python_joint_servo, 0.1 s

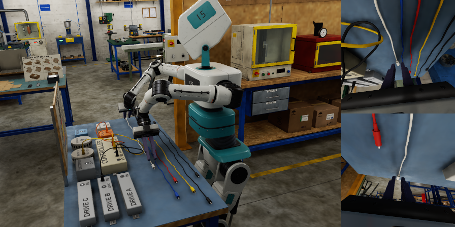R joints 100 65 -126 105 53 -93 -46, 421 -542 39, 3 -70 -71, 100 5 -1, 20. L joints 100 -12 -126 80 104 -100 -6, 400 100 39, 0 71 -70, -100 0 0, 20. Torso joints 383. Base. Camera 659 1348 720, -26 -90 -34, -95 29 -4
right.servo_j([1.738, 1.135, -2.191, 1.836, 0.917, -1.630, -0.801])
right.gripper.move(0.020)
left.servo_j([1.748, -0.206, -2.204, 1.398, 1.815, -1.744, -0.111])
left.gripper.move(0.020)
torso.move(0.383)
base.move(0.000, 0.000, 0.000)

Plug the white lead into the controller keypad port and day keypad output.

right.servo_j([1.668, 1.171, -2.142, 1.785, 0.866, -1.582, -0.847])
left.servo_j([1.736, -0.167, -2.236, 1.422, 1.802, -1.705, -0.102])
